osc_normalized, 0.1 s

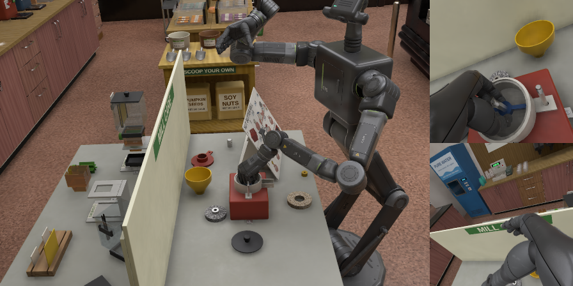R 453 -37 625, 39 76 -51, 88 -47 -2, 96, tips 15 -12 123, 21 106 124, 4 106 125, -13 107 122, -28 104 102. L 465 76 112, 0 -12 -99, -100 5 0, 12, tips 15 -27 124, 16 -63 126, 7 -45 63, -10 -43 56, -22 -42 51. Base. Camera 971 1421 1133, -24 -83 -50, -95 31 -7

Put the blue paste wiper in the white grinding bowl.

[0.000, 0.000, 0.000, 0.000, 0.000, 0.000, -1.00, 0.000, 0.000, 0.000, 0.000, 0.000, 0.000, 0.000, 0.000, 0.000, 0.000, 0.000, 0.000, 0.000, 0.000, 0.000, 0.000, 0.000, 0.000, 0.000, 0.000, 0.000, 0.75, -0.003, 0.022, 0.003, 0.000, -0.022, 0.003, 0.000, 0.000, 0.000, 0.000, 0.000, 0.000, 0.000, 0.000, 0.000, 0.000, 0.000, 0.000]
